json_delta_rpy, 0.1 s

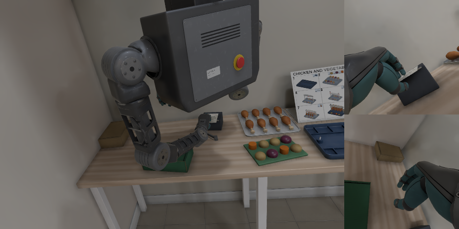R 345 -19 288, 0 -1 -100, 99 17 0, 30, tips 15 24 124, 24 69 125, 7 70 126, -10 40 66. L 316 -252 79, 49 -61 -62, -38 49 -79, 19, tips 15 -30 124, 21 -64 125, 4 -64 125, -13 -65 122. Base. Camera -523 441 680, 79 -44 -42, -55 -82 -18

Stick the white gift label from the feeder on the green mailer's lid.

{"left": {"position": {"x": 2.5, "y": -3.1, "z": 0.1}}}
